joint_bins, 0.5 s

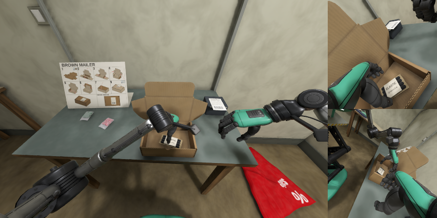R joints 17 62 -2 116 104 -82 -52, 400 -241 942, 1 13 -99, 16 98 13, 45, tips 15 17 124, 21 76 125, 4 76 125, -13 77 122, -28 80 109. L joints 43 19 -52 117 18 -93 41, 455 -18 880, 0 1 -100, -95 32 0, 73, tips 15 -2 125, 21 -90 126, 3 -90 125, -13 -90 121, -27 -97 106. Torso joints 239. Base. Camera 146 4 1299, 75 4 -66, 4 -100 -1

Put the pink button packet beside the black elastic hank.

128 128 128 129 128 128 129 118 128 128 128 128 128 128 128 128 128 128 128 128 128 128 128 133 140 154 160 139 84 147 222 128 128 128 128 127 128 128 127 128 128 126 128 127 128 128 127 128 128 128
